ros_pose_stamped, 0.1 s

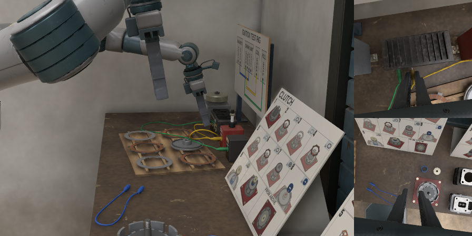R 475 -349 329, 17 -3 -99, -16 -99 0, 28. L 814 363 46, 26 -5 -96, -16 -99 1, 10. Base. Camera 231 -1372 561, 25 93 -26, 97 -26 1
right_pose: {position: {x: 0.4755, y: -0.3488, z: 0.3289}, orientation: {x: 0.993, y: -0.080, z: 0.086, w: 0.008}}
right_gripper: {position: 0.0276}
left_pose: {position: {x: 0.8143, y: 0.3631, z: 0.0458}, orientation: {x: 0.988, y: -0.080, z: 0.134, w: 0.014}}
left_gripper: {position: 0.0104}
base: {forward: 0.0000, left: 0.0000, turn_left: 0.000}

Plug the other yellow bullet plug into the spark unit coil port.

right_pose: {position: {x: 0.4760, y: -0.3487, z: 0.3286}, orientation: {x: 0.993, y: -0.079, z: 0.085, w: 0.008}}
left_pose: {position: {x: 0.8240, y: 0.3610, z: 0.0459}, orientation: {x: 0.987, y: -0.079, z: 0.139, w: 0.014}}
left_gripper: {position: 0.0000}
base: {forward: 0.0001, left: 0.0000, turn_left: 0.000}
